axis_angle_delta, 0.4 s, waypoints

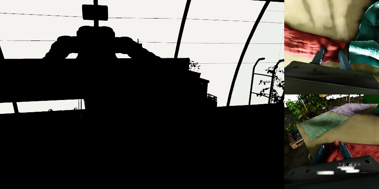R 563 258 817, 52 76 -38, 83 -55 4, 46. L 836 114 816, -3 0 -100, 100 0 -3, 46. Base. Camera 1862 -8 1282, -95 22 -23, 22 98 1

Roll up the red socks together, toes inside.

right position: 0.1 -0.1 -0.2; rotation: 0.60 -0.80 -0.02 0.1; gripper: 4.0
left position: -0.1 0.0 -0.2; rotation: -0.17 0.98 0.01 0.3; gripper: 4.1
base: 0.0 0.0 0.0
